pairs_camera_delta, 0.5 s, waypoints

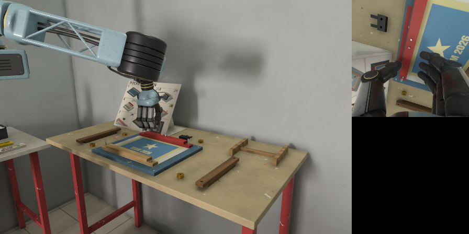R -107 34 1234, 13 93 34, -46 36 -81, 42, tips 0 -34 176, 30 31 178, 0 32 178, -30 32 178. Camera 433, -2 -97 -25

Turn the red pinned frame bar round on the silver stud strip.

position x=+50 y=+26 z=-9 rotation rx=-5.1 ry=+8.0 rz=+9.1 thumb thumb_x=+0 thumb_y=+0 thumb_z=+0 index index_x=+0 index_y=+0 index_z=+0 middle middle_x=+0 middle_y=+0 middle_z=+0 ring ring_x=+0 ring_y=+0 ring_z=+0
